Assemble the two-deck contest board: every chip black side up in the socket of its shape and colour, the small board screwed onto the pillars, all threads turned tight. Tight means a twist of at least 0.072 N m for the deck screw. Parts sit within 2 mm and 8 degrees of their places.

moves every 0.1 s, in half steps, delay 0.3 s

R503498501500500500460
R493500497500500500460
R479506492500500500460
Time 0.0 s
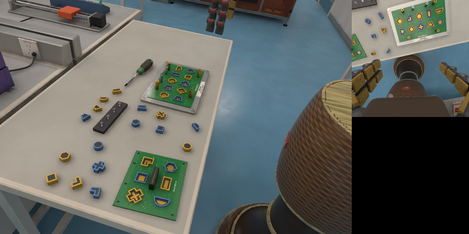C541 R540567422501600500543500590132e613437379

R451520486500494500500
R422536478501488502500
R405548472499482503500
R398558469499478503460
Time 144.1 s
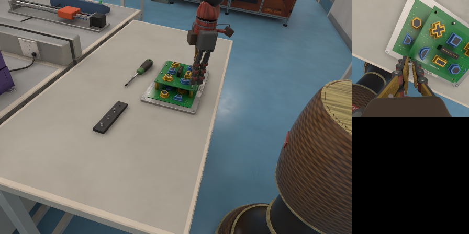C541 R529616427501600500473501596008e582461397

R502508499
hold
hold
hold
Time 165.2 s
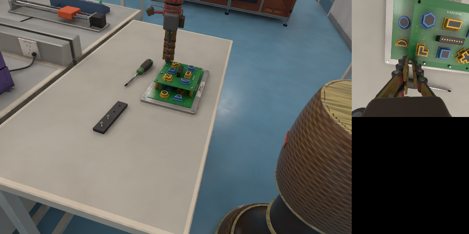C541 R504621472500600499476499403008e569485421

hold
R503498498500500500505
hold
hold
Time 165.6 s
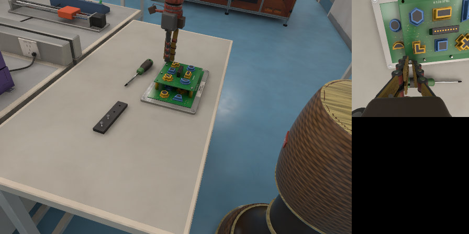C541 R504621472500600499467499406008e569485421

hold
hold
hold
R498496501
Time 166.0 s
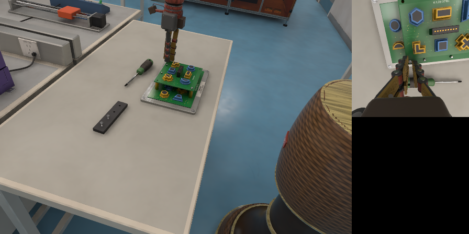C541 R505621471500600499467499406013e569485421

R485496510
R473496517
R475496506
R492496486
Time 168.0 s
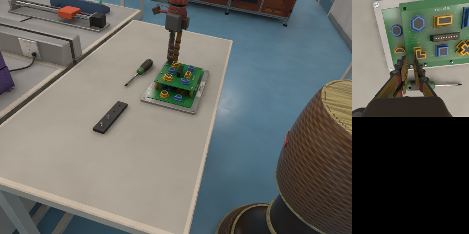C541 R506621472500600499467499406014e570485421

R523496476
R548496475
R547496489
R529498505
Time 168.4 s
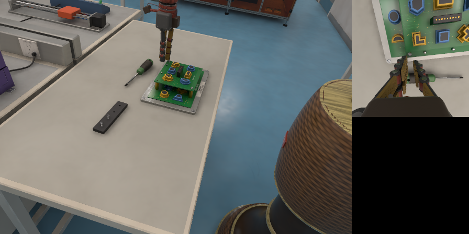C541 R501622472500600499467499406014e568487421

R482496521
R450498522
R451496512
R480498491
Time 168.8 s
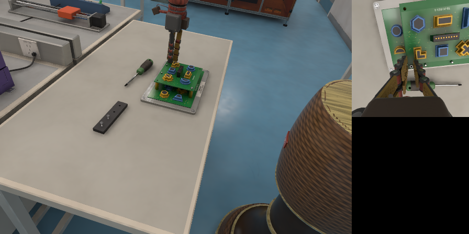C541 R506621472500600499467499406014e570485421

R520494476
R548496475
R549496488
R529500505
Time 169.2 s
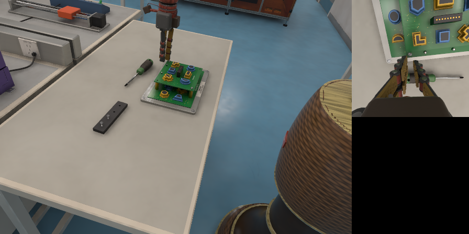C541 R501622472500600499467499406013e567487421

R482496521
R450498522
R453494511
R482496490
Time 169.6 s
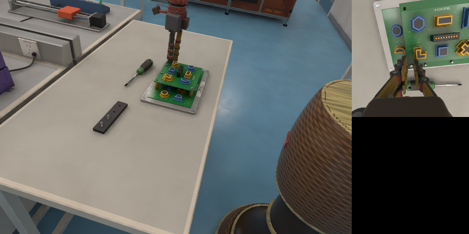C541 R506622472500600499467499406014e569485421

R521496477
R546496476
R547498489
R529500505
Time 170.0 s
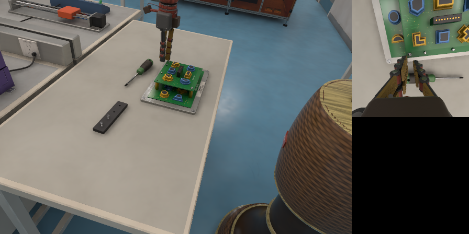C541 R501622472500600499467500406013e568487421

R482496521
R450496522
R453494511
R480496491
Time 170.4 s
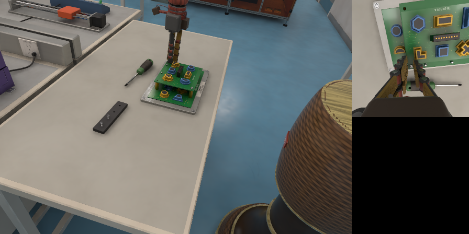C541 R506621472500600499467499406014e569486421

R521496477
R545496474
R540498482
hold
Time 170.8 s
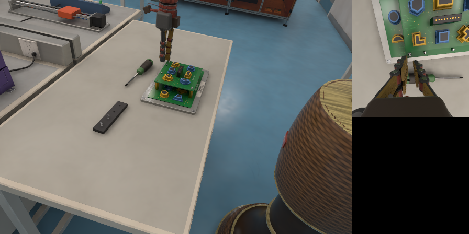C541 R500622473501600499467499406013e567488422

hold
hold
R511498503
R515496512
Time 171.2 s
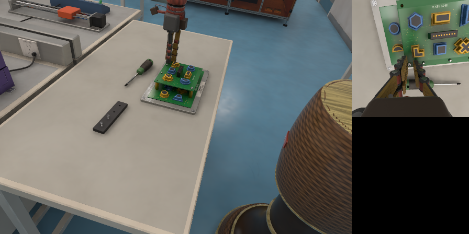C541 R506621470500600500467500406013e570484420

R487496520
R452494521
R453494511
R479496492
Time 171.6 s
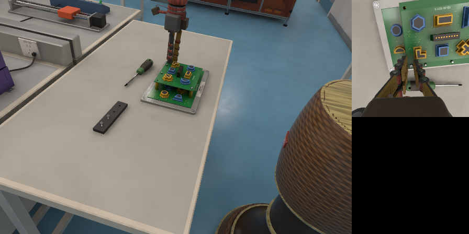C541 R506622472500600499467499406014e570485421

R521498477
R546496476
R547496489
R528498504
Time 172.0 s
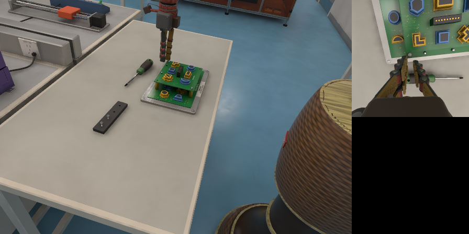C541 R501622472500600499467500406014e568487421

R482496521
R450498522
R451498512
R484502489
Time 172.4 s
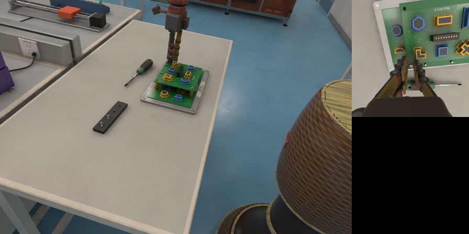C541 R506621472500600499467499406014e570485421

R521496477
R546496476
R549498488
R531498504
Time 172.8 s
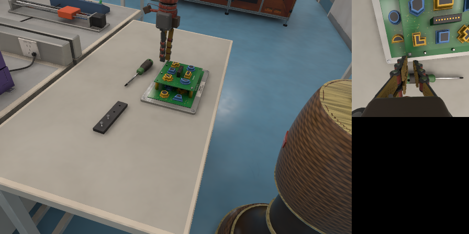C541 R501622472500600499467500406014e567487421

R484496520
R450496522
R451494512
R479496492
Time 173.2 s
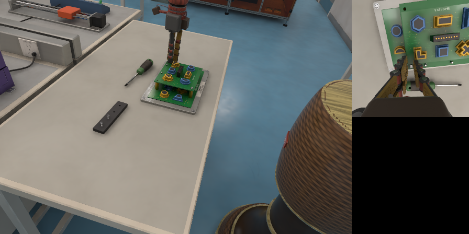C541 R506621472500600499467499406014e570485421

R521498477
R546496476
R547496489
R531496504
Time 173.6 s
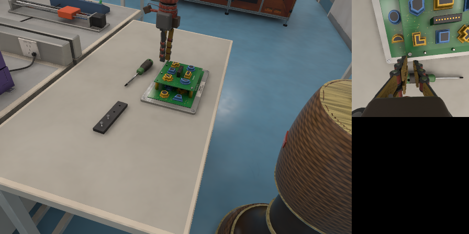C541 R501622472500600500467500406013e568487421

R502500511
R480500506
R479504501
hold
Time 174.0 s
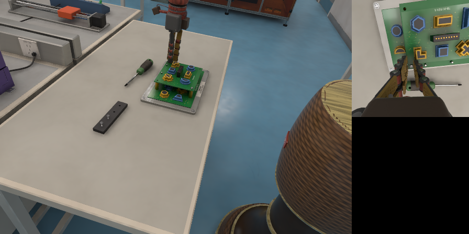C541 R507621472500600499467499406013e570484421

hold
hold
R503496493500456500500
R502496492500414500500
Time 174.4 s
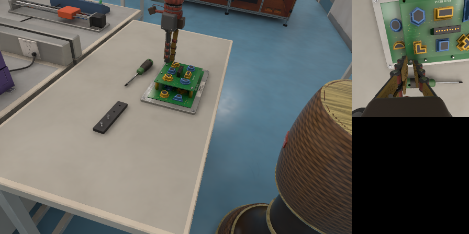C541 R504622472500600499467499406013e569486421

R501498490501394502500
R502498492501400502487
R504498495502436499500
R503500498502476499500
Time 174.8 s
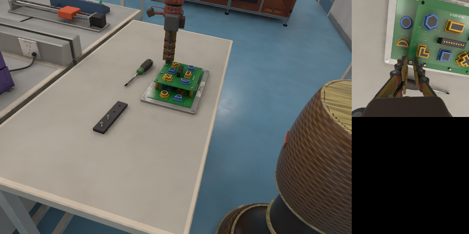C541 R504622471500600499516499401013e569486421

R502500499500496500500
hold
R502498499
hold
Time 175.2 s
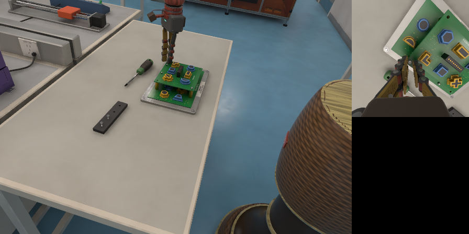C541 R505622471500600500544500410008e569485420

hold
R502498499500508500500
R500498500500544500500
R499498503500584500500
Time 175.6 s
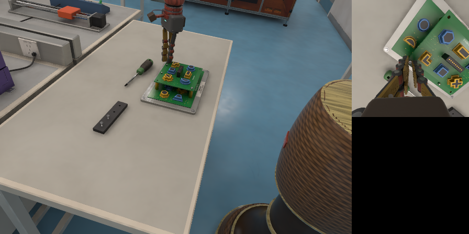C541 R505622471500600500544499410007e569485420

R500498504500606500500
R503498505500604500500
R502498503501566502500
R503498501501526502500
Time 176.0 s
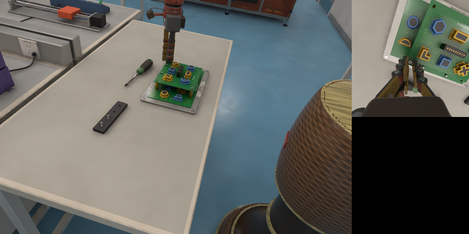C541 R504622471501600499496499400008e569486421

Re485504507
hold
hold
R502498499500502500510
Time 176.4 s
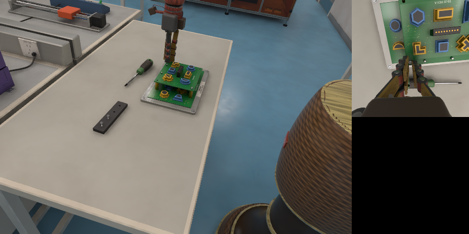C541 R504622472500600499468499405007e569486421

R502498499500502500505
hold
hold
R502498499
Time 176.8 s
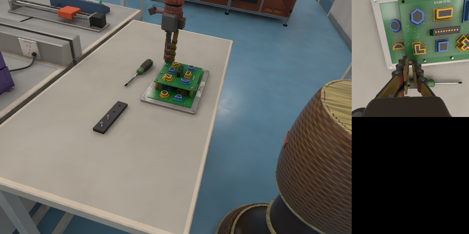C541 R504622472500600499467499406007e568485421

hold
hold
hold
R499498498
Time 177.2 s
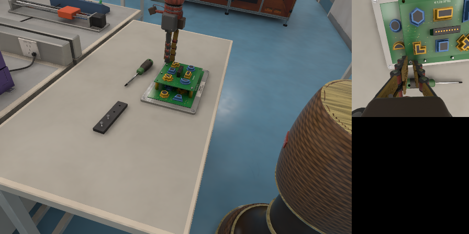C541 R504622472500600499467499406012e568486421

R485496510
R472494515
R474494504
R492494486
R523494476
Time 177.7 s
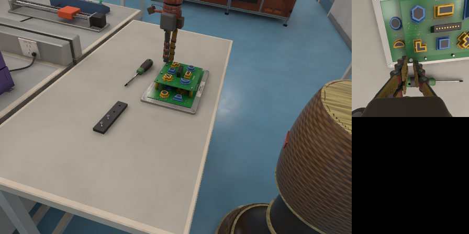C541 R501622474501600499467499406013e567488422

R546496479
R555498487
R552502496
R495502515498500497500
